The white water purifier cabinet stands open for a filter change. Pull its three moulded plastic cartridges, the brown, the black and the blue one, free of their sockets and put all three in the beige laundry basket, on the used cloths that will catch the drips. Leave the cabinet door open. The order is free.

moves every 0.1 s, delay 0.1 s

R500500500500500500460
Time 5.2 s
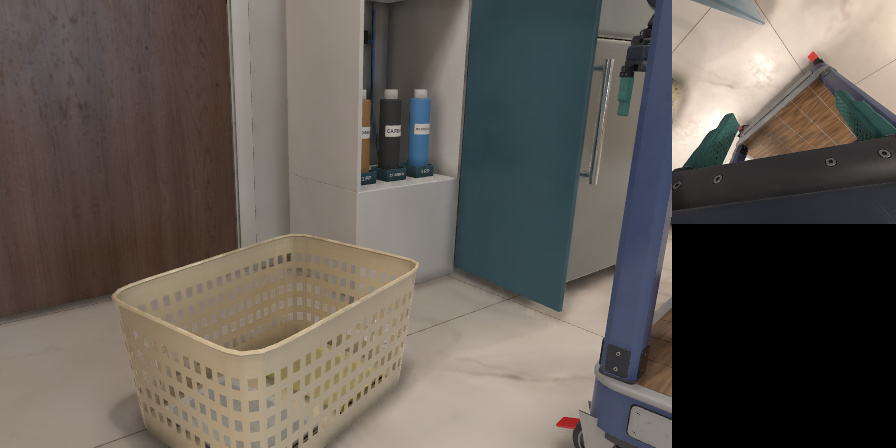C515 R659519520499600501598501521110e600356554

R498497499501505499460
R494494497502514497460
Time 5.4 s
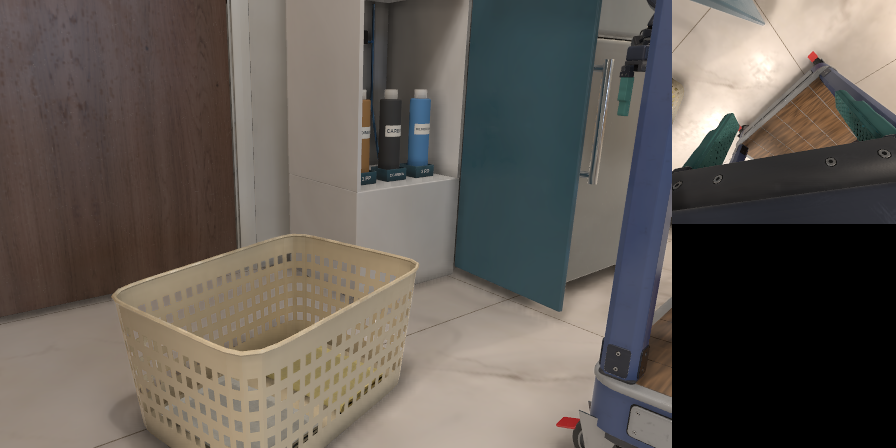C515 R659518520500600501598500517110e600355553

R490491496503522495500
R488491496503525495464
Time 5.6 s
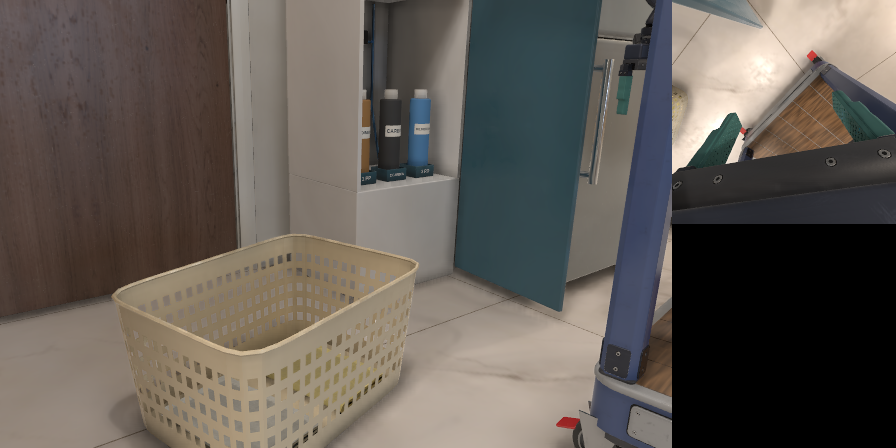C515 R657517519503600503600497502072e598352551

R487491498504525495500
R485491499505525496500e492481485
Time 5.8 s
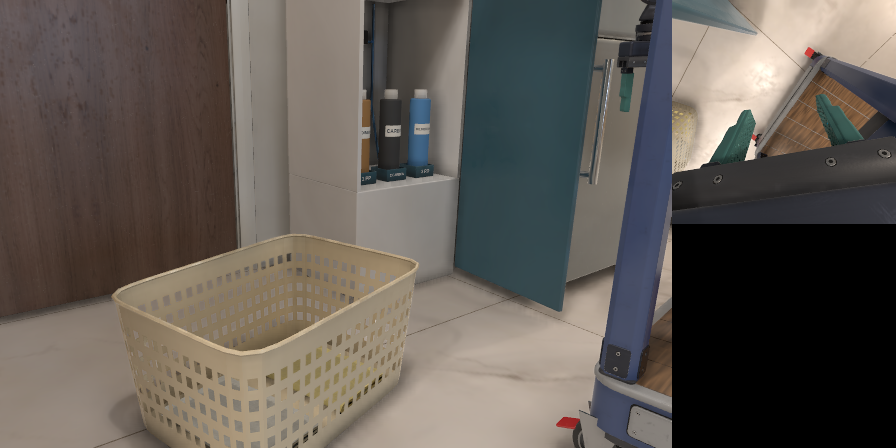C515 R655516519506600504599495490070e597349549

R483491500506525496500e490481483
R481492502506525497500
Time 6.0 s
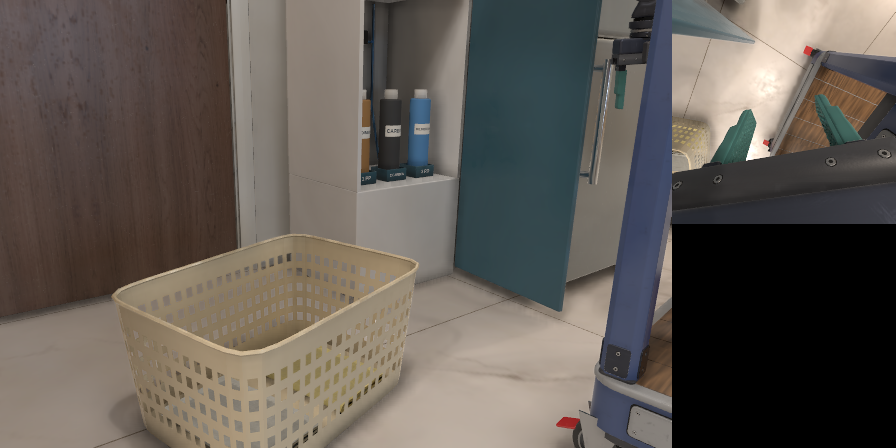C515 R652514519509599507596493474068e596346546

R479493505507525497500
R477494506508524498500
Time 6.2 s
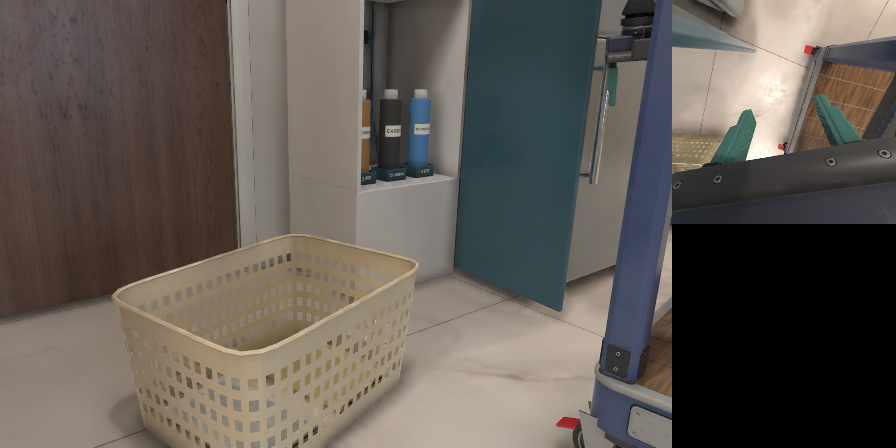C515 R649513520512599509591492459068e594342543

R476494508509524499500
R475495510509524499500
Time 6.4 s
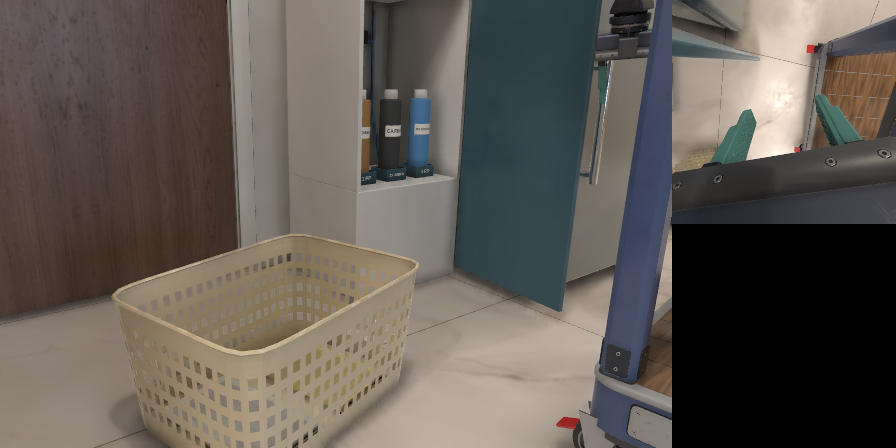C515 R644512521515598513583494445068e590340538

R473495512510524500500
R472495514511523501500e484488472
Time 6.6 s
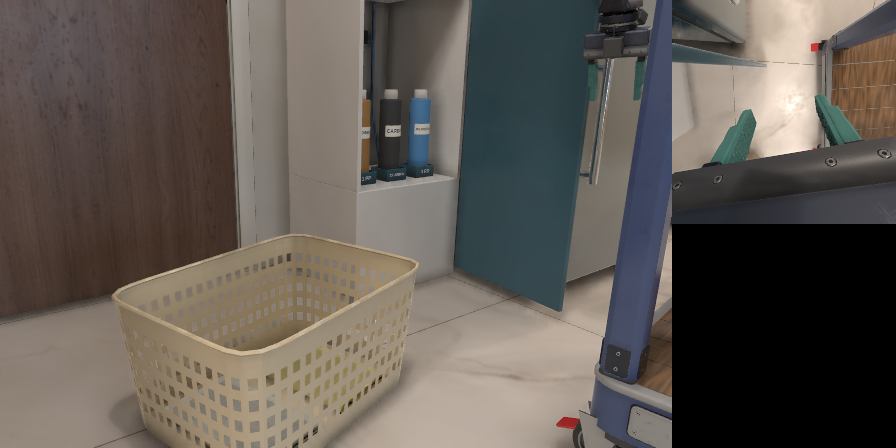C515 R638510524518597517571499430068e587337532

R473496515511523502500e485490472
R472497518512523502500e484492471
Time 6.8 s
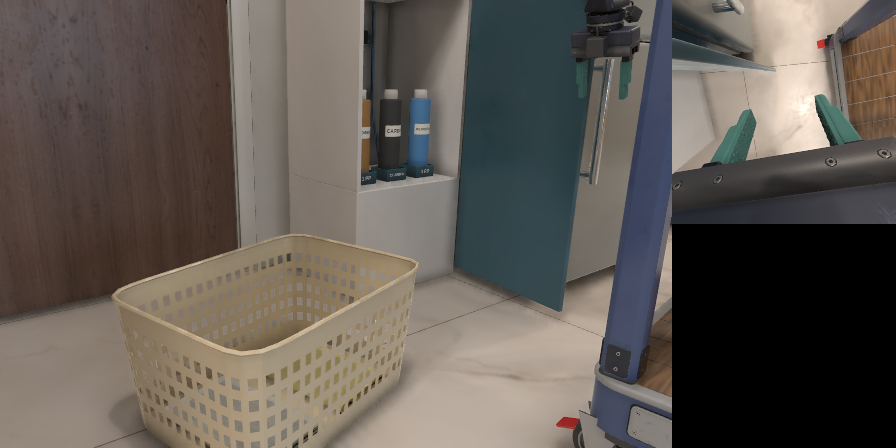C515 R634510526519596520563504422068e585335528

R472497519513522502500
R472497520514521503500
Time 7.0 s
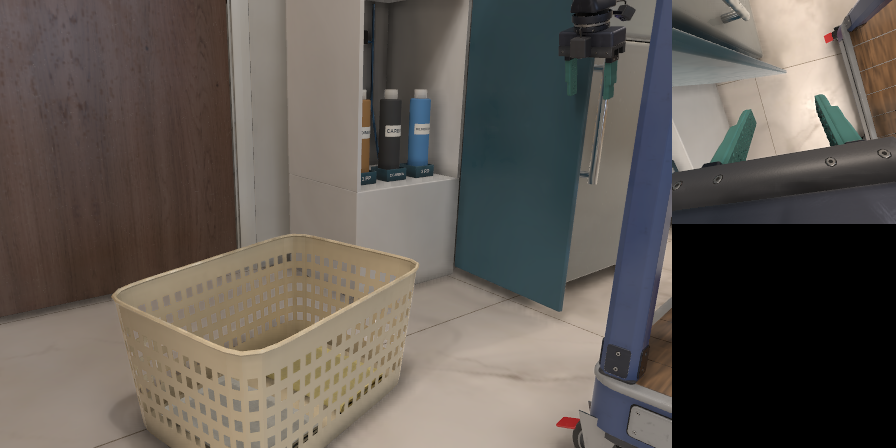C515 R629509530521595525551511414068e581334522

R473497521514521504500
R474497523514521505500
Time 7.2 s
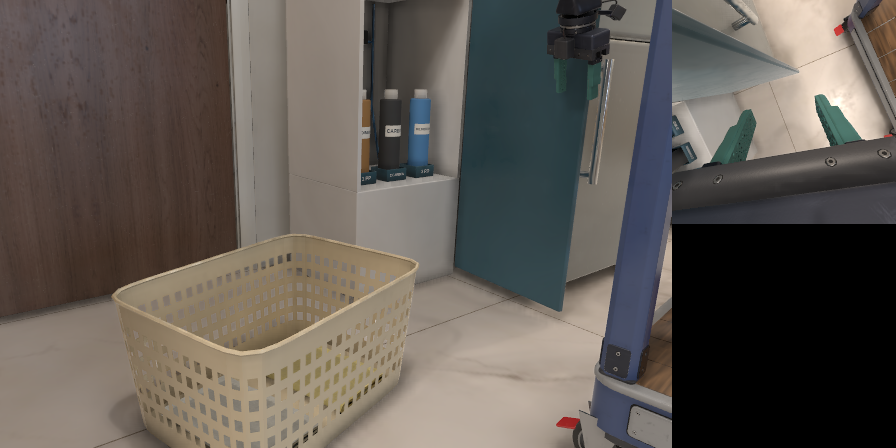C515 R624509533523593530538520410068e578334515

R474498524515520506500e487502476
R474498525516519507500
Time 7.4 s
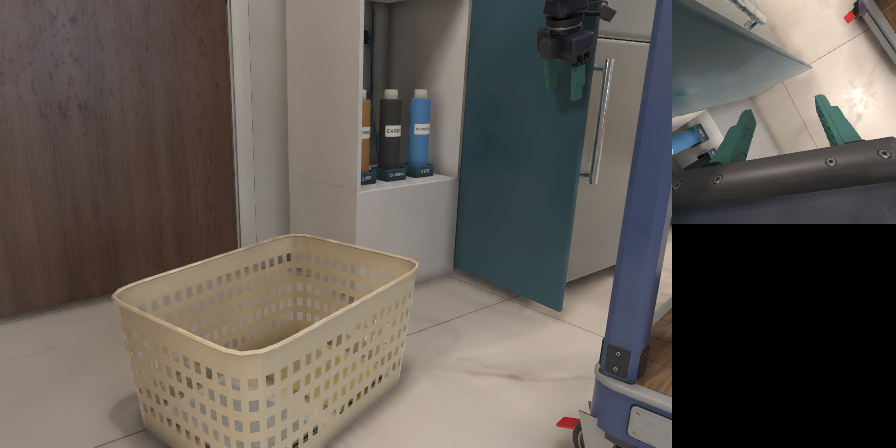C515 R619508538524591535525529408068e575334510

R474498526516519508500
R475498527516519509500
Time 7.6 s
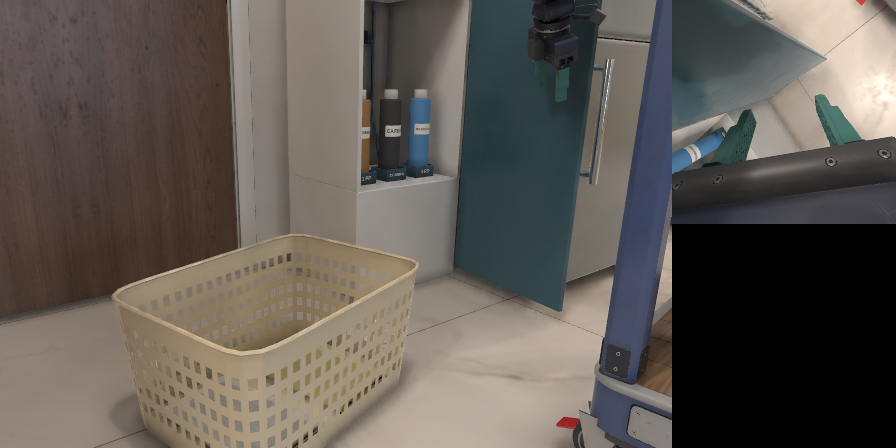C515 R614508542524588542512540409068e573335507

R476498528516518510500
R475499529516517511500e499506502
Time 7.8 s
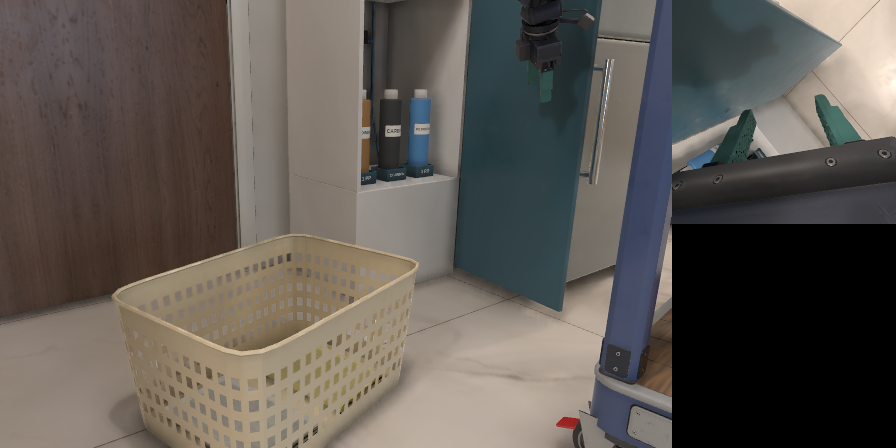C515 R610508547524585547499549413068e571336505

R476499530515516513500e502505509
R477499531515516514500e504506513
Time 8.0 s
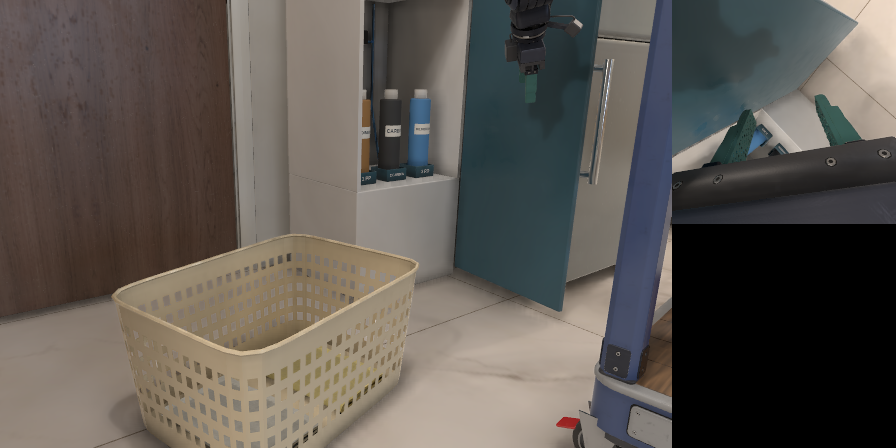C515 R605508553523582553486557419068e572337506

R477499531515515515500e504507515
R477499532515514516500e506507518
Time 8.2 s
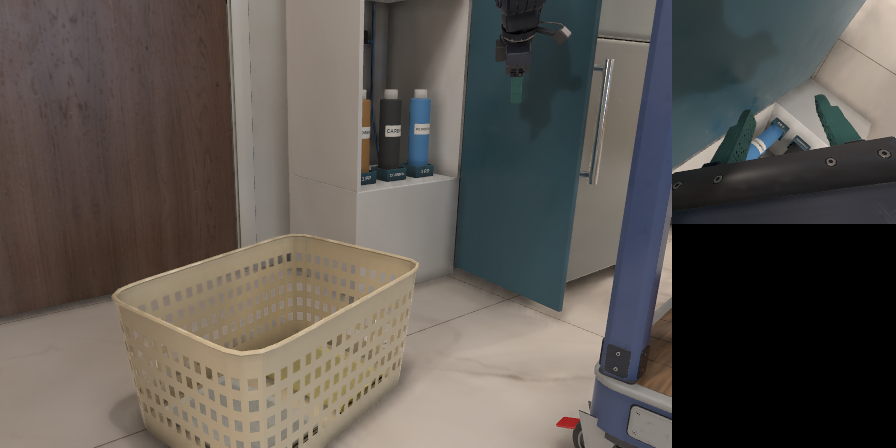C515 R601508559521578558472562427068e572338509

R479499533514513517500
R479499534513512518500
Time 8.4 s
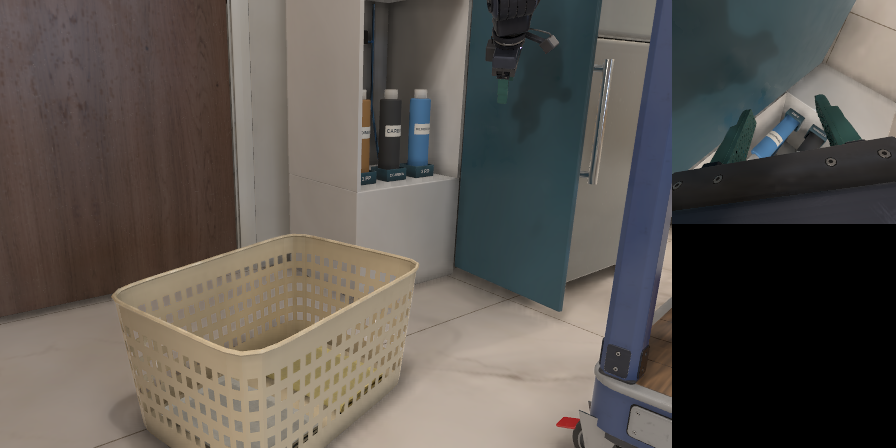C515 R597507565519575564460565436068e573340512

R480499534512511520500
R481499535511510521500
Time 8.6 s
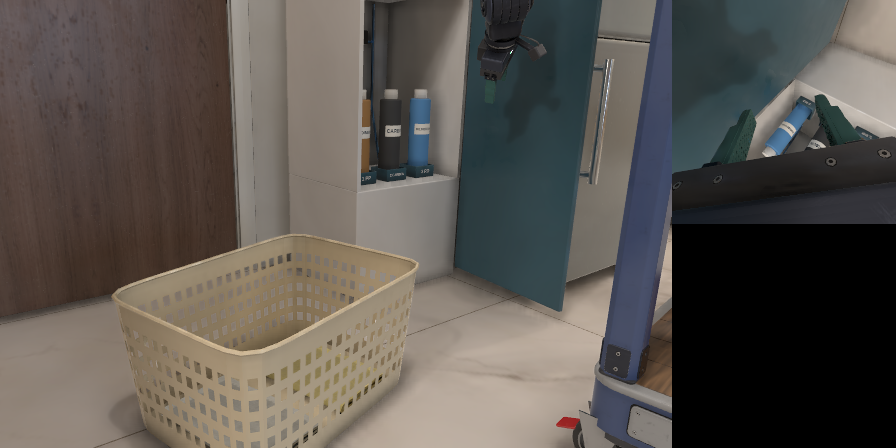C515 R593507571515572568447564444068e575341516

R481500536510509522500
R481500538509508523500e521508537
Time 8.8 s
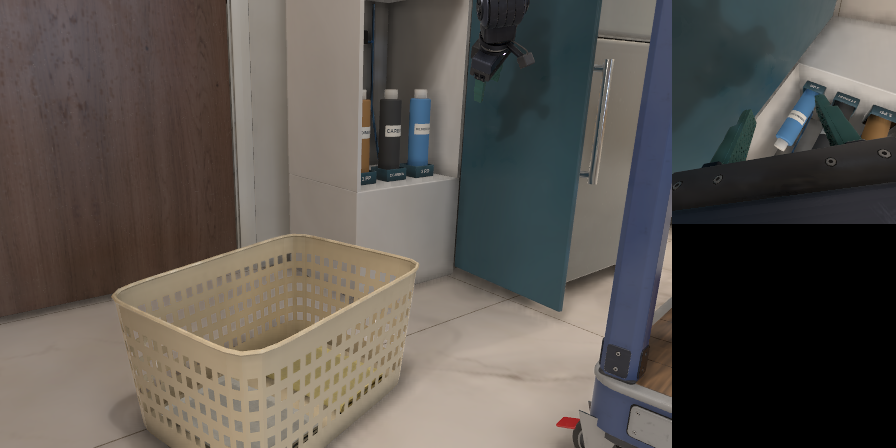C515 R590507577509569572435559452068e578343522

R482500540507507524500
R483500541505506525500
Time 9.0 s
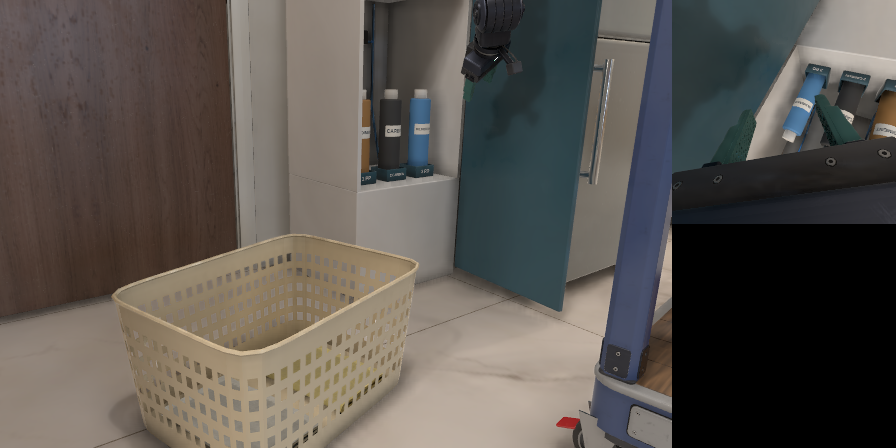C515 R586507585503566575425551458068e582344529

R483500543502504526500
R484500545499502526500
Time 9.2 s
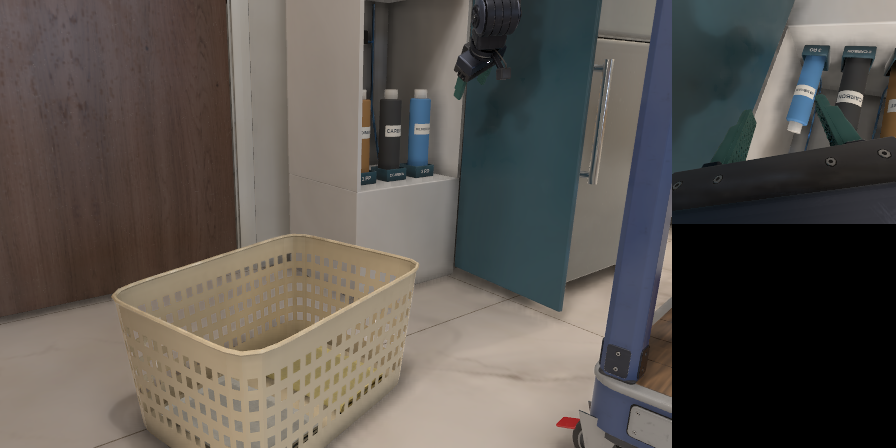C515 R583508592495564577416539462068e588345537

R484499547497500525500
R485500546494498523500e555502554
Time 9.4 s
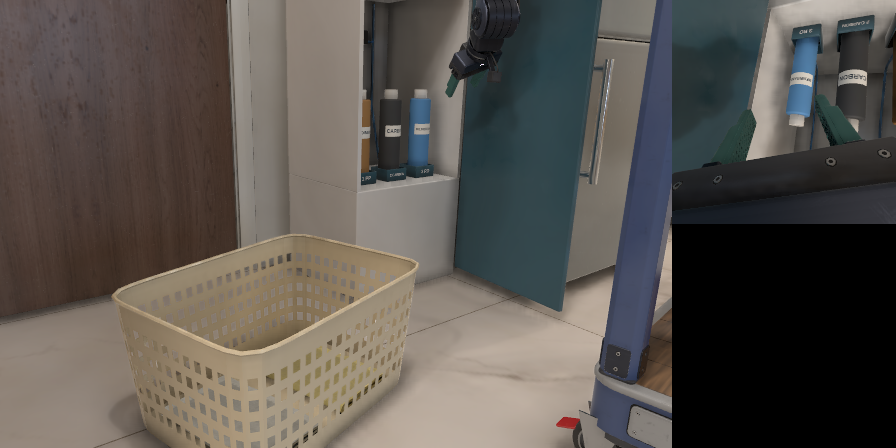C515 R580507601485564576411524462068e596345546

R487500542493497520500e556502549
R490500536492496516500e552502542
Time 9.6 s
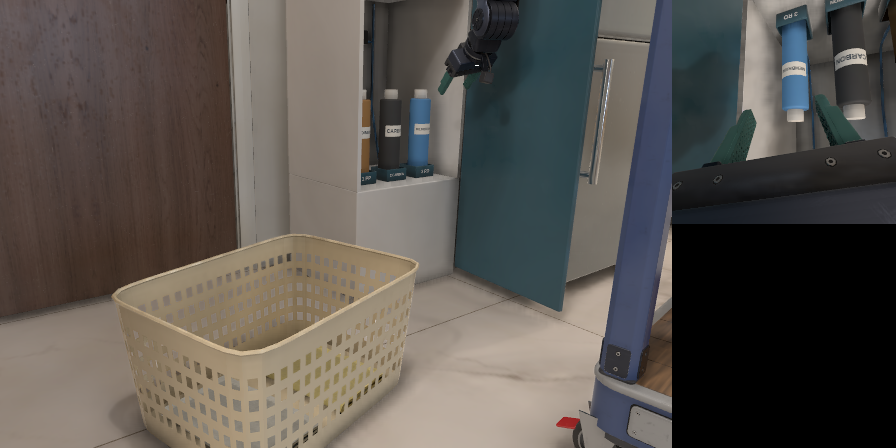C515 R577507611474564572409508460068e606346556

R493500523494496510500e537501528
R497500512
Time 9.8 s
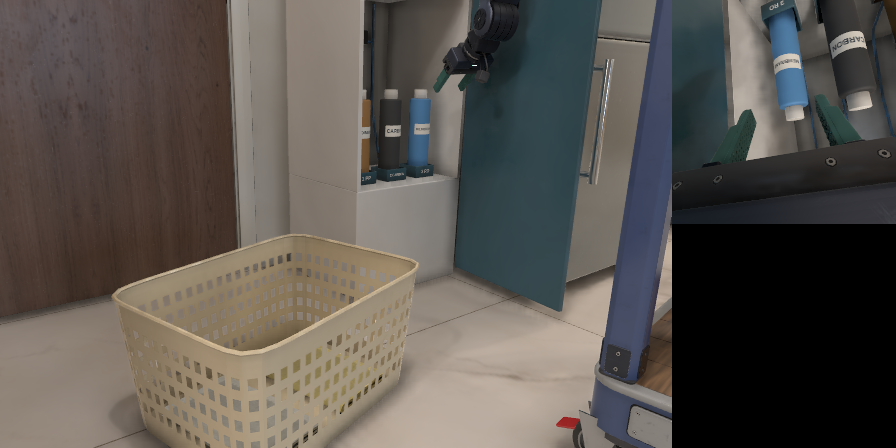C515 R576507615469565569409502458068e613346561

hold
hold
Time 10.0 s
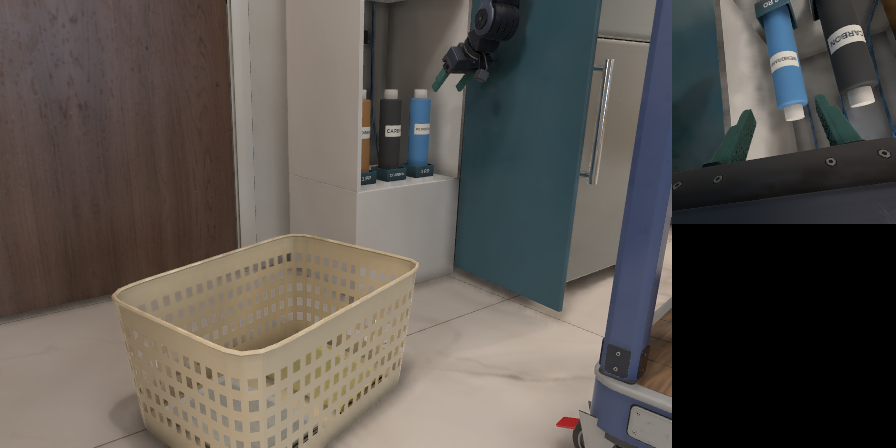C515 R576507616468565568410500457068e615346563

hold
R491498508
R483496519
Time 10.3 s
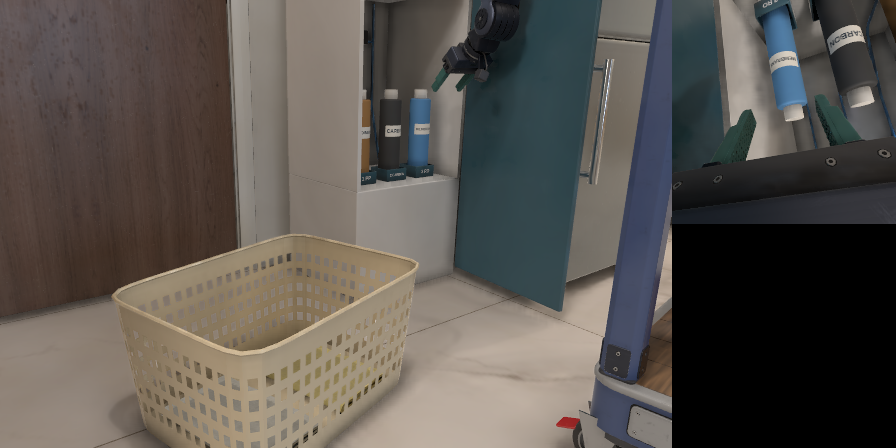C515 R575507616468566568410500457068e615346562

R474496531
R473498538500499500500
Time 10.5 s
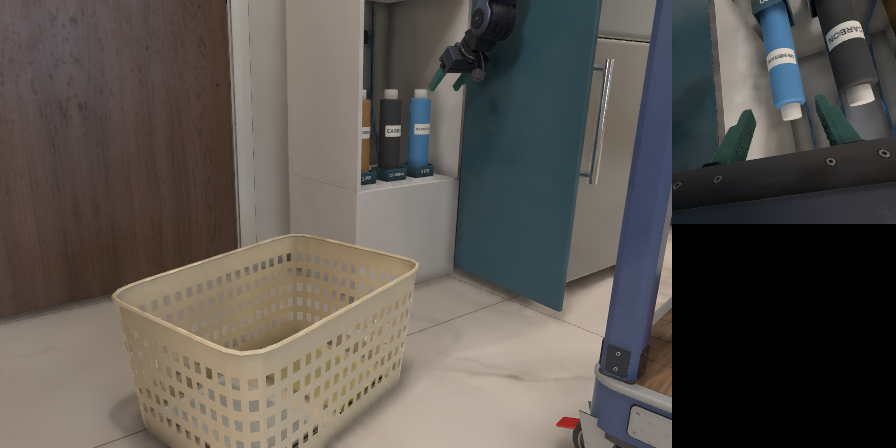C515 R572507620468565568410500457068e614347562

R476502541
R482505541
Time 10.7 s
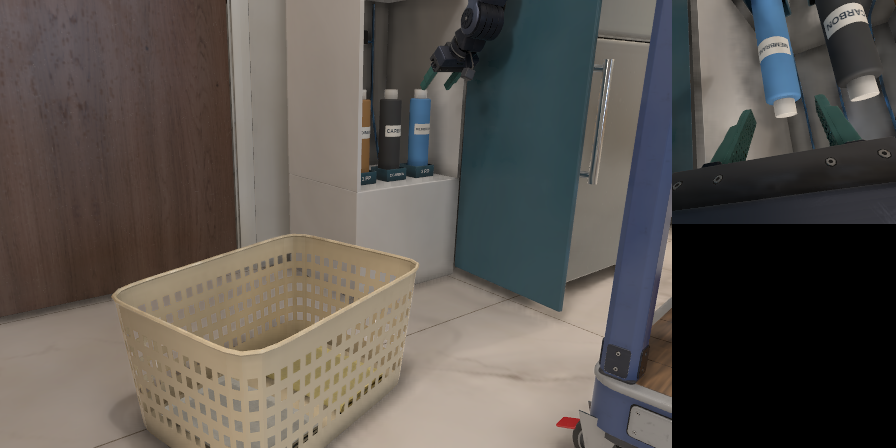C515 R567507627467565568410500456068e613349562

R489509535
R493511530
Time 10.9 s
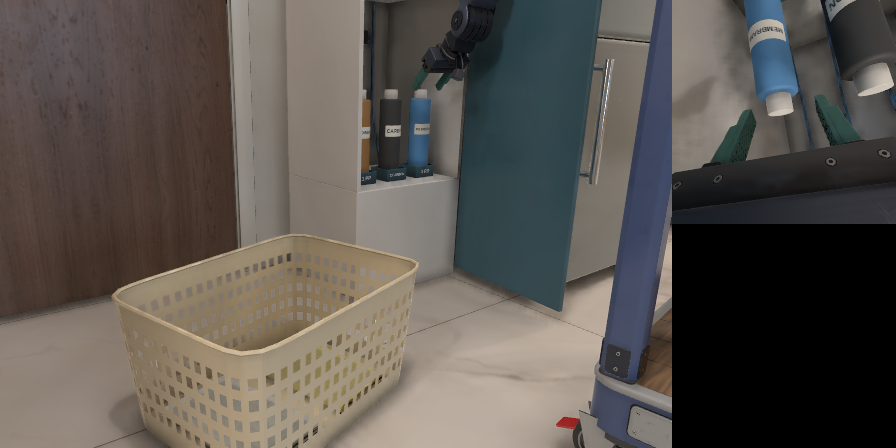C515 R563508636467566568410500456068e613353563

R495511522500499501500
R496510516
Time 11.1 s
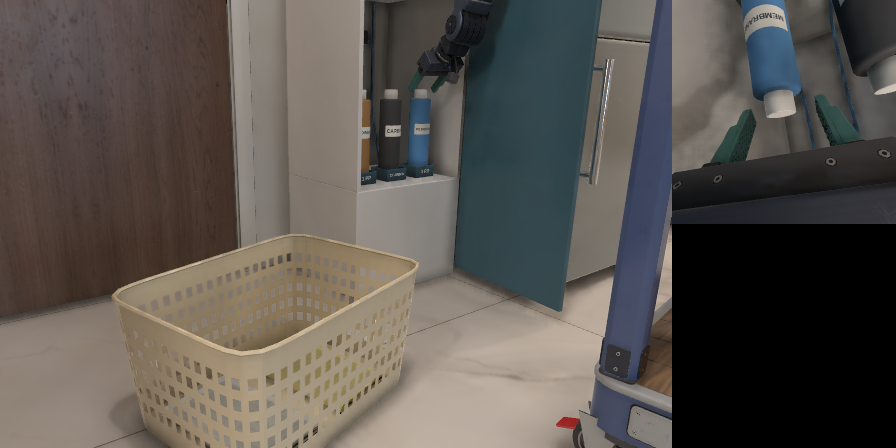C515 R563510640467566568410500456068e614356565

R497505508
hold
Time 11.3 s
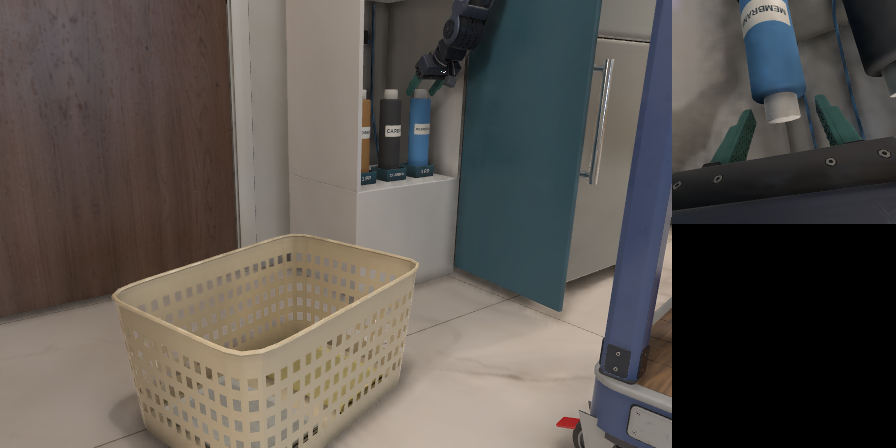C515 R562512642466565568410500456068e614358566

R500500500
hold
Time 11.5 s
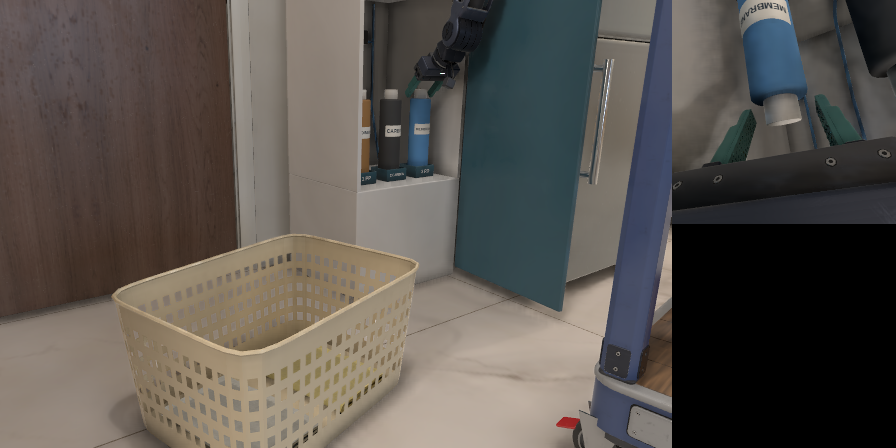C515 R562512643466565568410500456068e614359566

hold
R500500500500500500460
R500500500500500500460
R500500500500500500460
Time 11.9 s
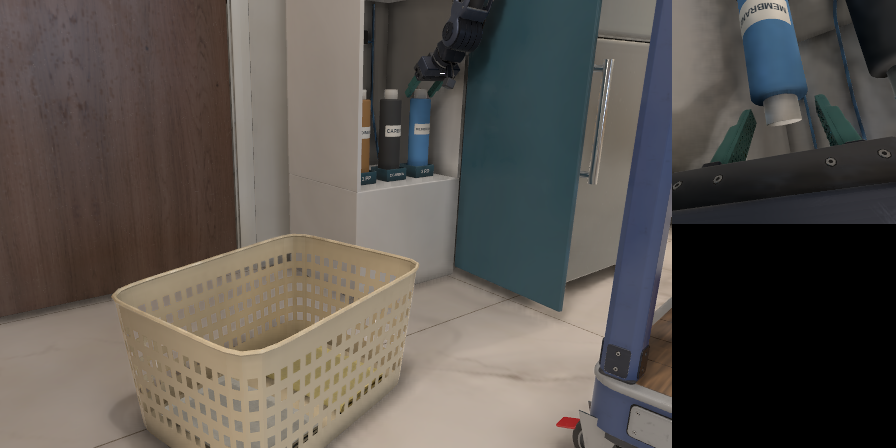C515 R562512643466565568410500456065e614359566

R500500500500500500467
hold
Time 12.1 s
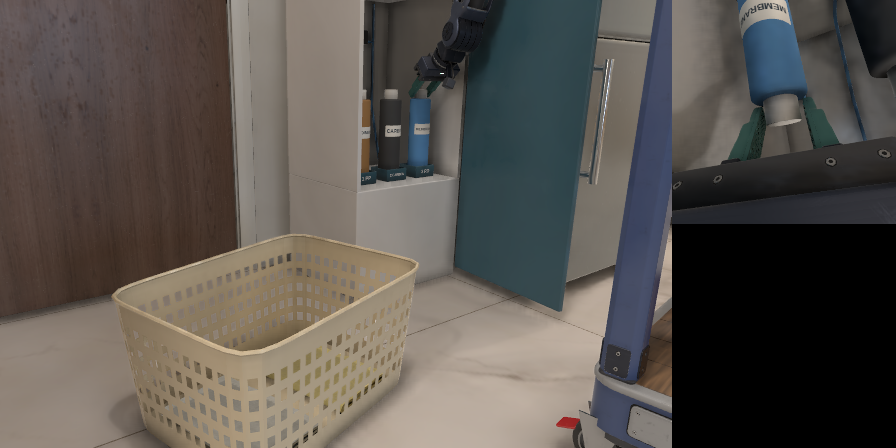C515 R562512643466565568410500456035e614359566

hold
R500497500
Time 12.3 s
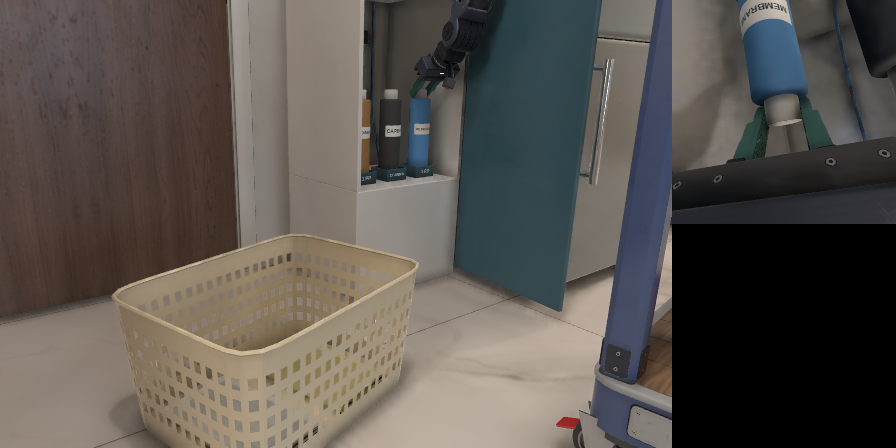C515 R562512643466565568410500456035e614359566

R500493500
R500486500
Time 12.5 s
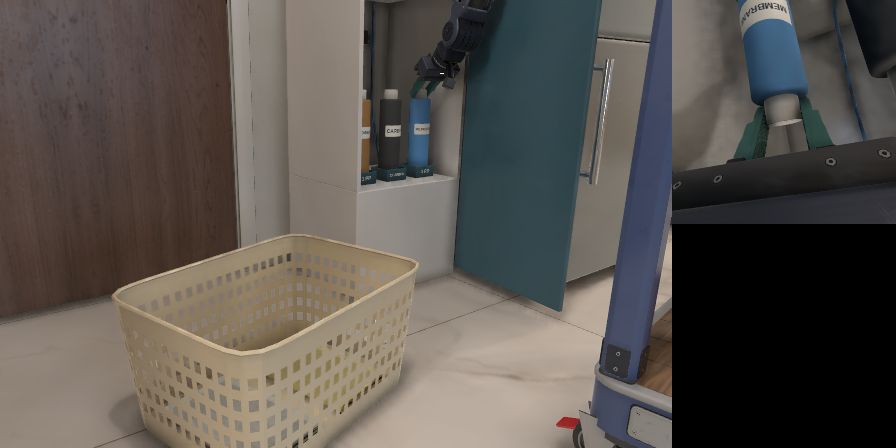C515 R562512643466565568410500455035e614359566

R500479500
R501473501
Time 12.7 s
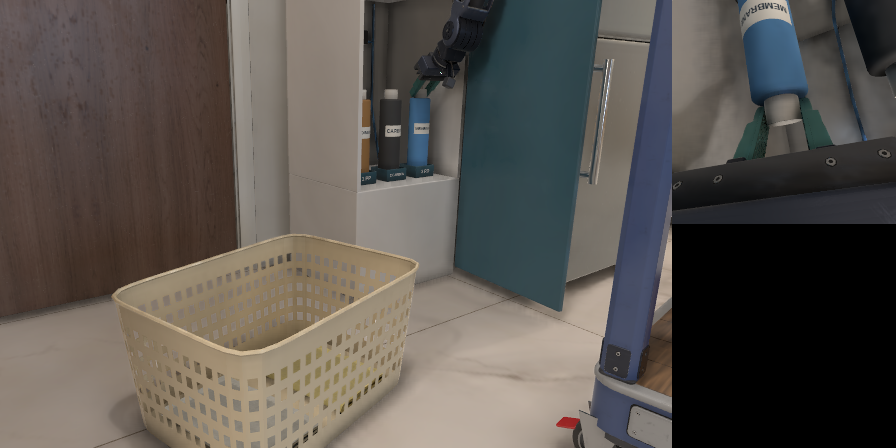C515 R561510643466565567410499455035e615357566

R500470500
R502466498
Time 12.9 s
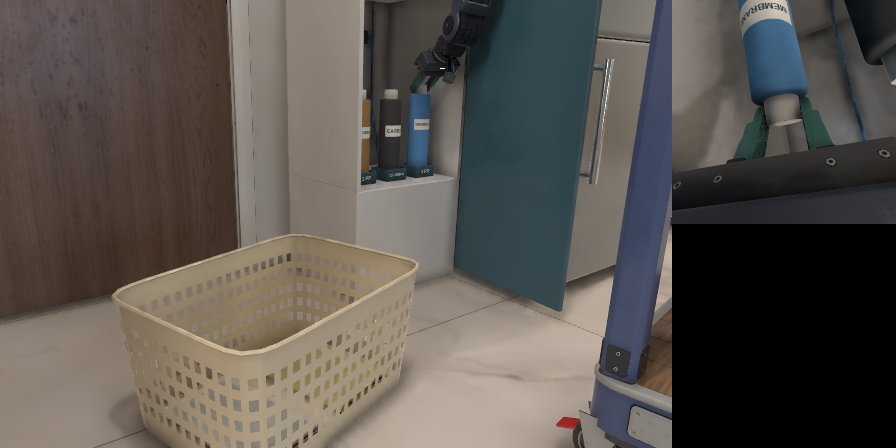C515 R561507643466566567410499455035e616353565

R502470497
R502479497
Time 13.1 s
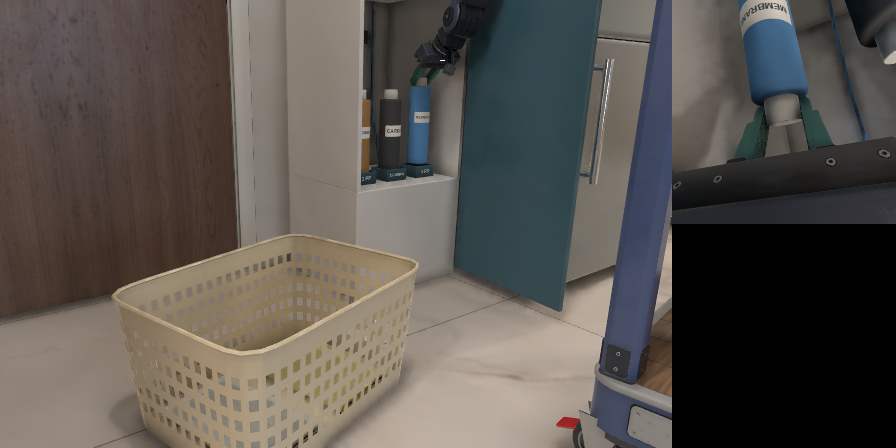C515 R562499643466565568410499456035e616347563

R500502499
hold
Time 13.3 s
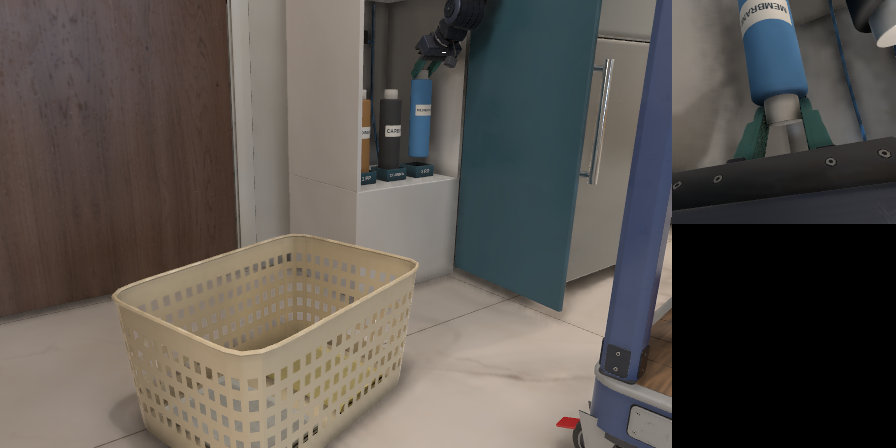C515 R562498643466565568410500456035e615346563

hold
hold
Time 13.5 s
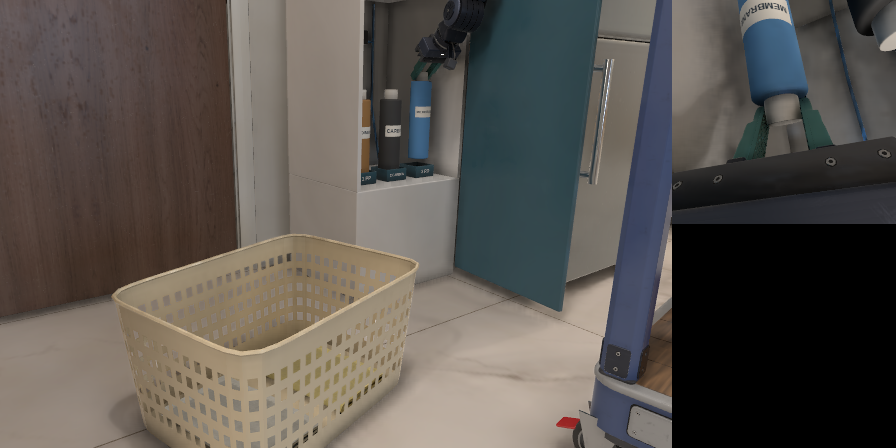C515 R562500643466565568410500456035e615348563

hold
hold
R503499485
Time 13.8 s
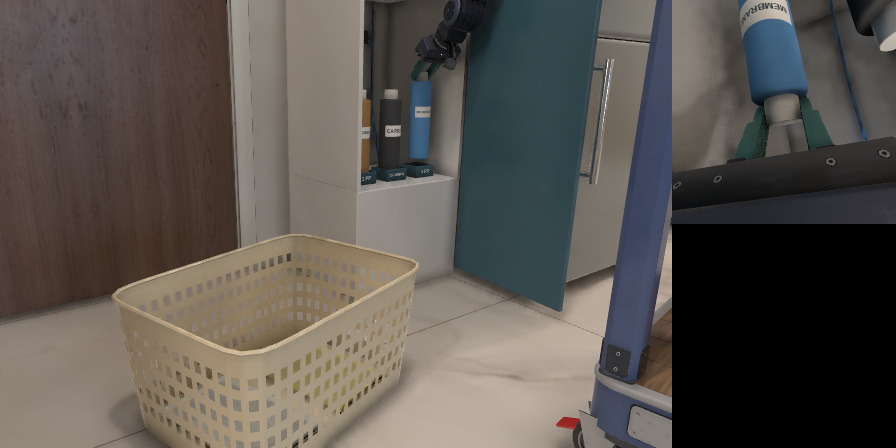C515 R562500643466565568410500456035e615348563

R505498470e497489494
R502496452e491483488
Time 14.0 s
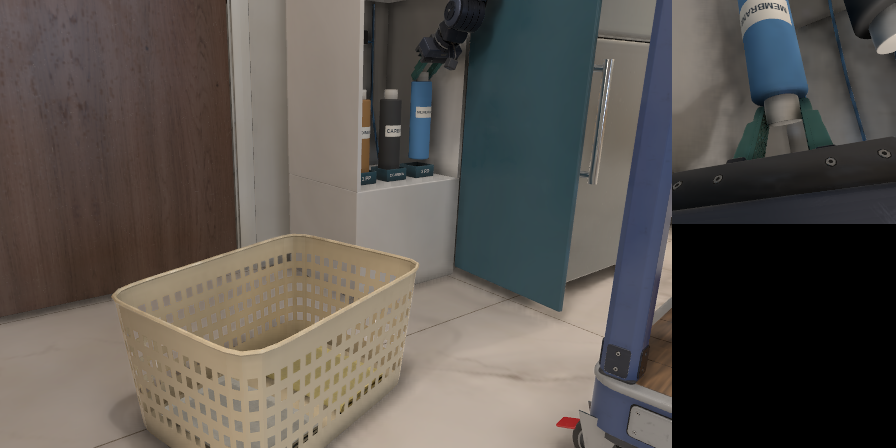C515 R563500638466565568410500455035e615346562

R497495444e486482484
R492495437500499500500e482483481
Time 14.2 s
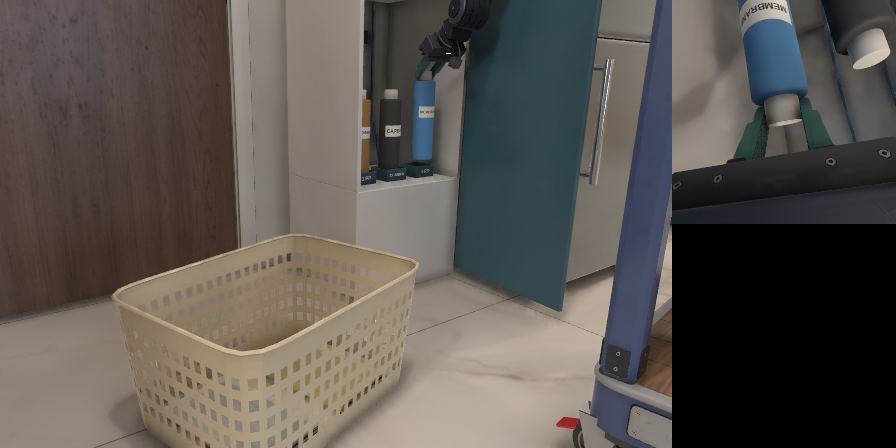C515 R562499628466565568411500455035e613343560

R489495436500497500500e482485480
R485496435500495500500e482487480
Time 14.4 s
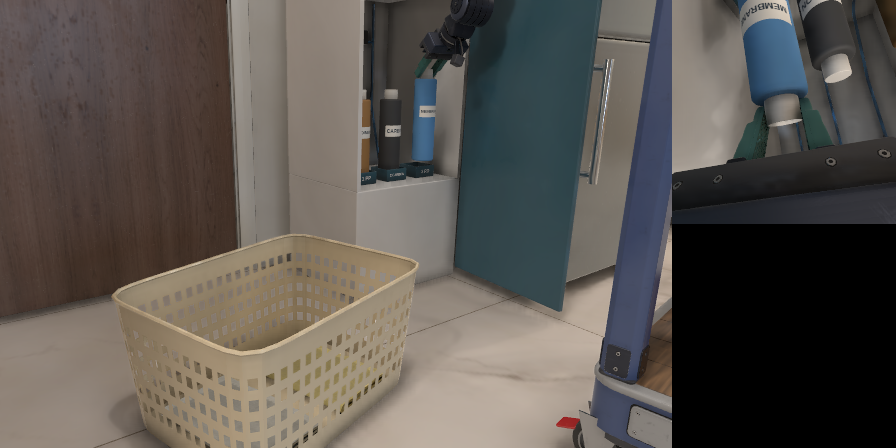C515 R561498616465565567411500454035e609340556

R483496437500494500500e482489481
R481496438500493500500e482491480
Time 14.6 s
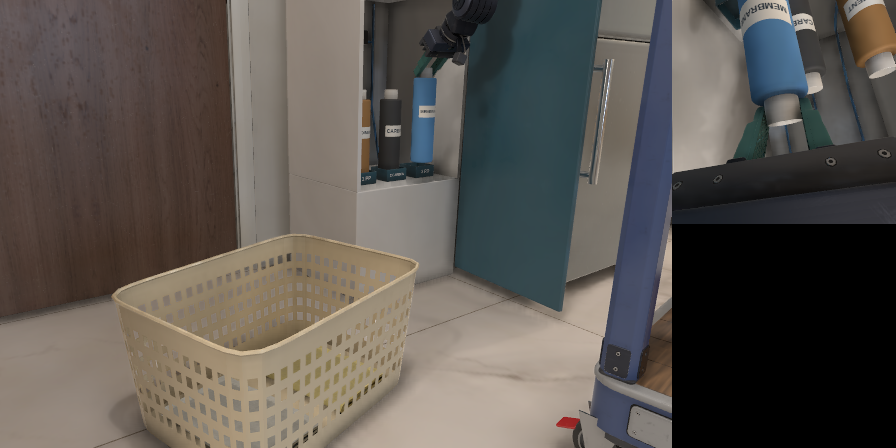C515 R557498605463565566413500451035e606338552

R479497438500492500500e481493480
R475498438500491500500e480495479
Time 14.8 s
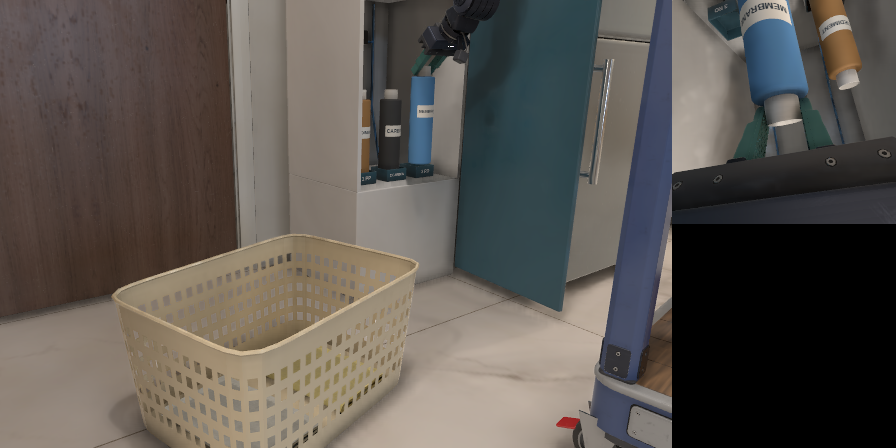C515 R554497593460565564415500447035e603336549

R473499439500490500500e479498479
R470501441500489500500e479500478
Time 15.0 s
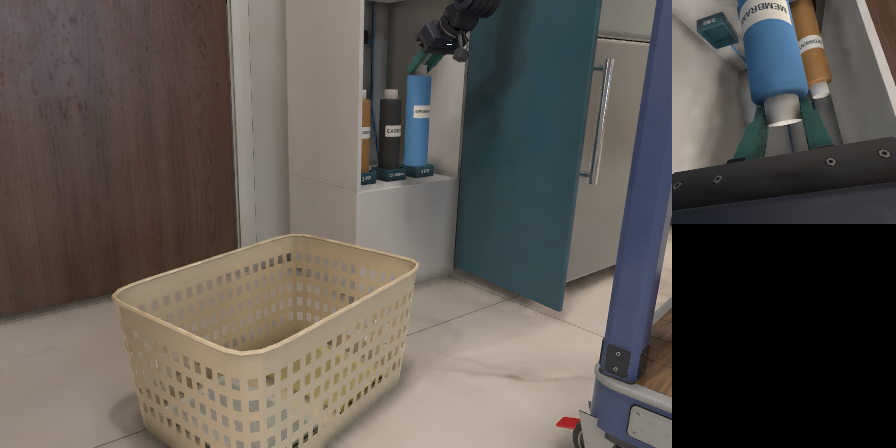C515 R549497582456565562419500442035e599336545

R467502442500489500500e478503478
R463505444500489500500
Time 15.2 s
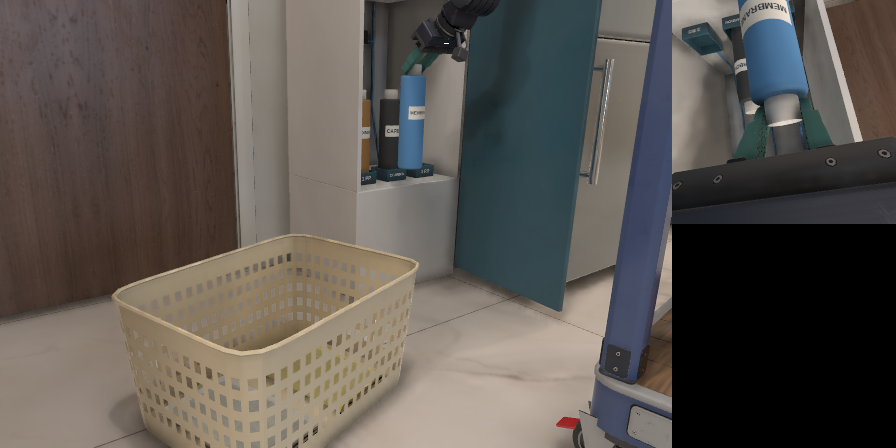C515 R543497571451565558423500436035e595336541

R461506446500489500500
R458508448500488500500
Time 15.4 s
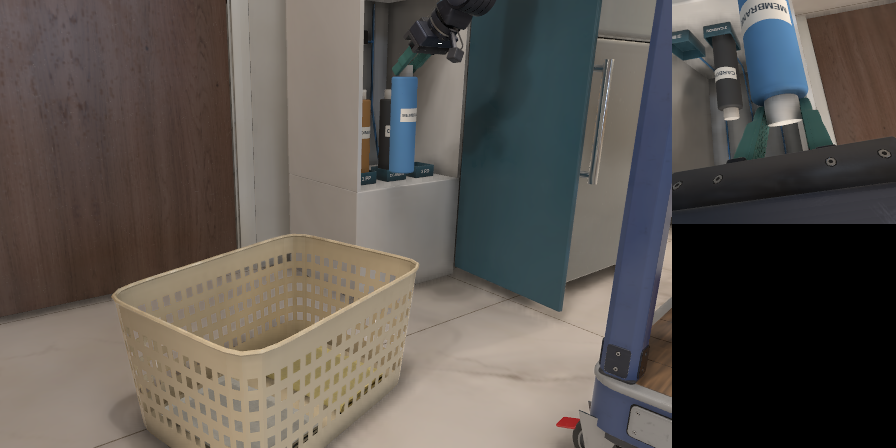C515 R536499561448565555428500431035e590337536

R457509449500488500500
R457510450500488500500
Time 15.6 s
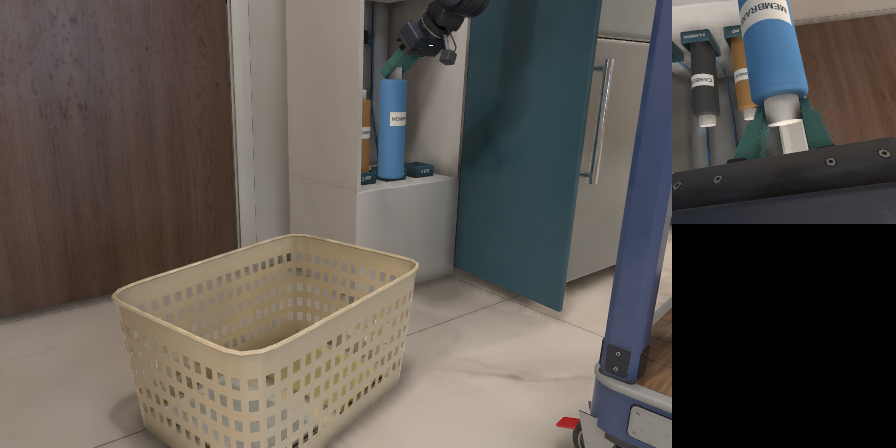C515 R526501550443565550435500424035e585339531

R458510449500489500500e478514477
R458512449500489500500
